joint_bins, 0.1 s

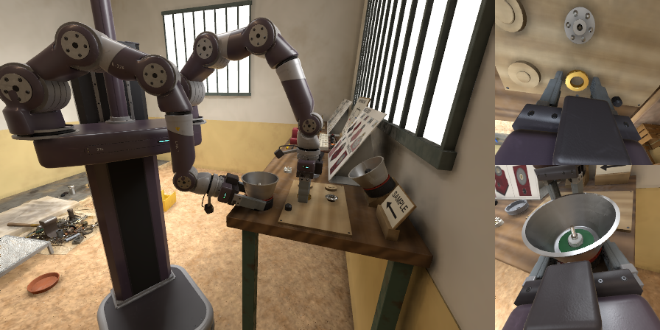R joints -57 57 41 80 1 -69 0, 357 262 22, 52 79 -33, 83 -55 0, 84. L joints 29 44 26 84 0 26 2, 430 396 20, 0 0 -100, 50 -86 0, 55. Torso joints 713. Base. Camera 808 -161 332, -73 61 -31, 64 77 0

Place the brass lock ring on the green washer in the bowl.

128 128 128 128 128 128 128 201 128 128 128 128 128 128 128 41 128 128 128 128
